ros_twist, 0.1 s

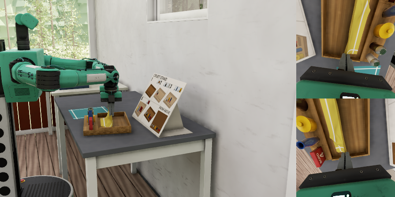R 541 -378 101, -1 0 -100, 100 -2 -1, 2. L 547 -166 99, 0 0 -100, -100 3 0, 2. Base. Camera 417 -2006 546, 19 96 -22, 98 -20 -1

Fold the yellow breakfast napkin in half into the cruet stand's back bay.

right_twist: {linear: {x: 0.088, y: -0.004, z: -0.086}, angular: {x: 0.00, y: 0.00, z: 0.00}}
right_gripper: {position: 0.000}
left_twist: {linear: {x: 0.079, y: 0.000, z: -0.090}, angular: {x: 0.00, y: 0.00, z: 0.00}}
left_gripper: {position: 0.006}
cmd_vel: {linear: {x: 0.000, y: 0.000}, angular: {z: 0.00}}
